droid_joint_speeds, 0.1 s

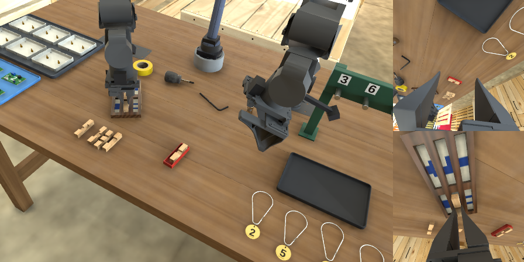R joints 35 11 113 43 90 4, 325 -115 30, 20 13 -97, -51 86 1, 11. L joints 3 4 99 71 71 -72, 364 268 122, 8 -34 -94, 97 24 0, 75. Camera 865 284 593, -66 -23 -71, -40 91 9

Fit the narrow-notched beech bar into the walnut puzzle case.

[0.00, 0.04, 0.00, -0.06, 0.00, 0.00, 0.91, 0.00, 0.00, 0.00, 0.00, 0.00, 0.00, 0.00]
